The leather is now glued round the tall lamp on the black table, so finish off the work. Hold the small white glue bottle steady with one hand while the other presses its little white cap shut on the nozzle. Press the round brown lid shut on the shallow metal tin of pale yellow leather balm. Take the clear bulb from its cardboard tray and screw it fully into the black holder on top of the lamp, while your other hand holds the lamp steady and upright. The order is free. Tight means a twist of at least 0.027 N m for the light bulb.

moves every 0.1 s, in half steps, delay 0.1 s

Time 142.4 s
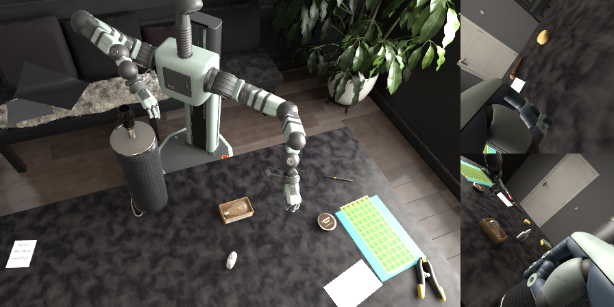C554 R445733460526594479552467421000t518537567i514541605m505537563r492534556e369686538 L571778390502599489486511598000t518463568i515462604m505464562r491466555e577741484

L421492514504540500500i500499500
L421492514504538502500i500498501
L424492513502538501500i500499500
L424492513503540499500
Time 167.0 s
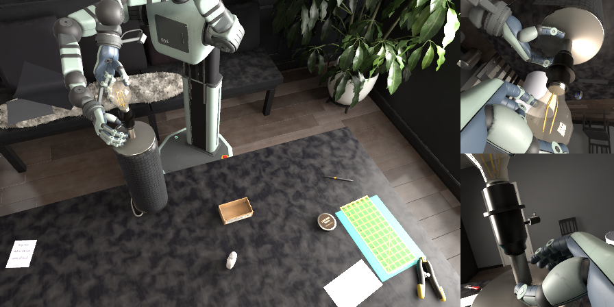C554 R433693407593534484493473404042t513516605i517568606m504571605r490577602e368674505 L438651408548526416565426514038t513495605i512425605m505462553r492464547e482615489

R504508502t499491499
Rt497493499
Rt496493499r499499500
Rt495493499r498499500
Rt494492499 L507500499500504500500t501490499
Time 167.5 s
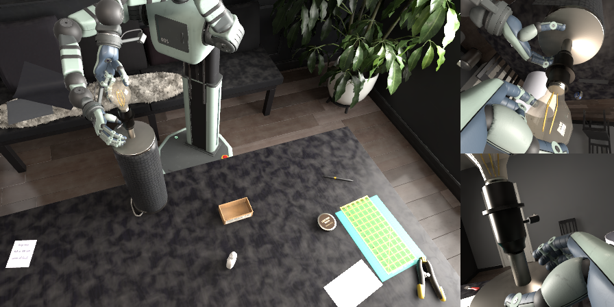C554 R433694407593533483493473404057t516506605i518576605m503575605r491576602e368674505 L437651408548526416565426514038t513495605i512425605m505462553r492464547e482615489

Rr498500500 L511500501500524500500t501491499i501510500
Rt493492499 L515502501500548500500t500492500i500509500
L521502502500566500500t500493500i501508500
Rt492493499 L524500501499578502500i501507500m500500501r500500501
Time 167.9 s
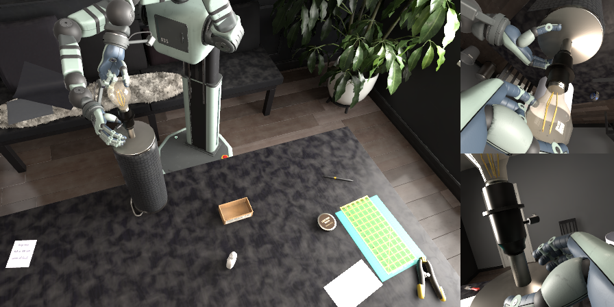C554 R433693407593533483493473404059t515504605i518576605m503575605r490576602e368674505 L438652408528526407566425499039t513495604i512425605m505462553r492464547e492612488

Rt492493499 L523498498499588502500
R504508502 L522500496500592500500t501494501i501508501e633538447
Rt491492498 L519500494500584500500t501495500m500500501r500500501
L515500492500572500500t501496500
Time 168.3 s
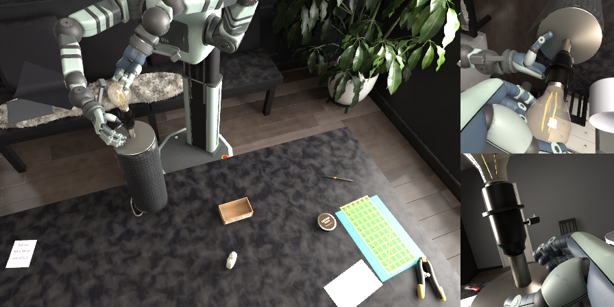C554 R433693407593533483493473404059t515504605i518576605m503575605r489576602e368674505 L440652408463526411551426457038t513494605i512423605m505462554r492464548e526616478

Rt490493498 L511500492500564500500m500500501e523512489
Rt490493498 L509500491499564502500r500501501e492496503
L511498492497568501500m500500501e473502486
Rt490493498 L513498488498572499500i501508500e469530451
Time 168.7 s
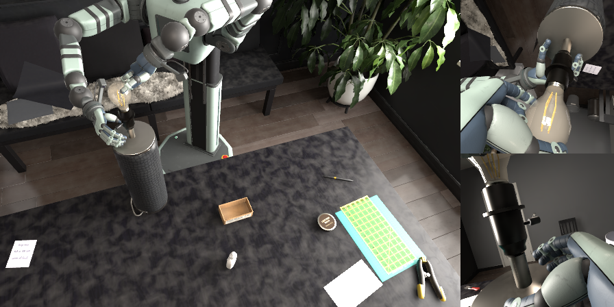C554 R433693407593533483493473404059t514503604i518576605m503575605r489576602e368674505 L440652407427526437527426438038t513494605i512423605m505463555r492465549e527618476

Rt490493498 L510500485498576499500e468560418
L507500486498576499500e462590399
Rt489494498 L508500488497568501500e453602404
Rt489495498 L505500489497556501500e438604419
